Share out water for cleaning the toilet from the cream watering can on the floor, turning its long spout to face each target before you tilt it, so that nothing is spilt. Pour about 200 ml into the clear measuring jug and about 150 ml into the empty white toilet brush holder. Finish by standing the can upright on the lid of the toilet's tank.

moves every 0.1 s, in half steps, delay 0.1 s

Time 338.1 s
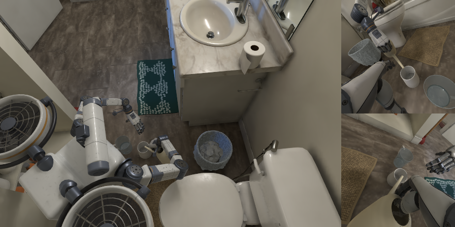C560 R469848371523596485413527542000t517541621i521552625m505552624r488548621l473551609e505766317 L421842414486598484425500567096t514527614i521379614m504378615r487378612l472382591e366757415

hold
hold
R497496501497500495500t502526487i498474485
hold
hold
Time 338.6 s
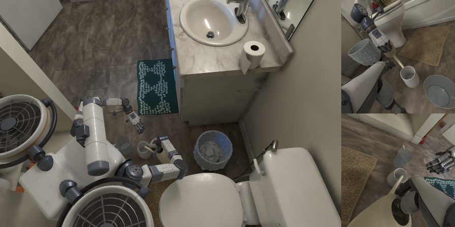C560 R469848371524596485414528542000t517541621i521552625m505552624r488548621l473551609e505766317 L421842414486598484425500567096t514527614i521379614m504378615r487378612l472382591e366757415

hold
hold
hold
hold
hold
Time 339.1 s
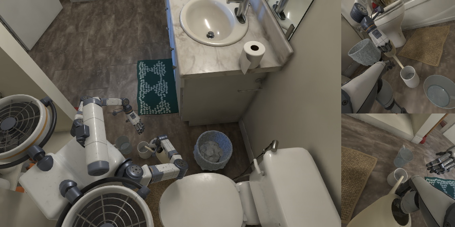C560 R469848371524596485414528542000t517541621i520552625m505552624r488548621l473551609e505766317 L421842414486598484425500567096t514527614i521379614m504378615r487378612l472382591e366757415

R500496500
hold
hold
hold
hold
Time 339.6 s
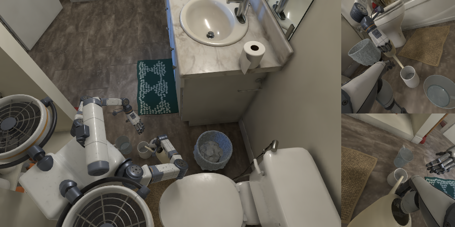C560 R469847371524596485414528542000t517541621i520552625m505552624r488548621l473551609e505766317 L421842414486598484425500567096t514527614i521379614m504378615r487378612l472382591e366757415

hold
hold
hold
R499496502
R497496501497498497500
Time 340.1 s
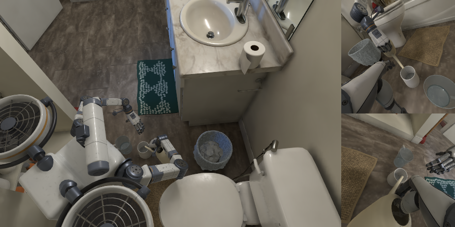C560 R469847371524596485414528542000t517541621i520552625m505552624r488548621l473551609e505766317 L421842414486598484425500567096t514527614i521379614m504378615r487378612l472382591e366757415

hold
hold
hold
Rr500499500
hold
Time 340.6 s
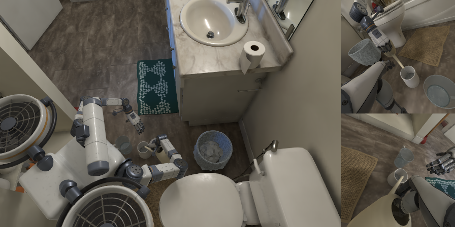C560 R469847371525596484413529541000t517541621i520552625m505552624r488548621l473551609e505765318 L421842414486598484425500567096t514527614i521379614m504378615r487378612l472382591e366757415

hold
Ri498474484r500501500
hold
hold
Rr500498499
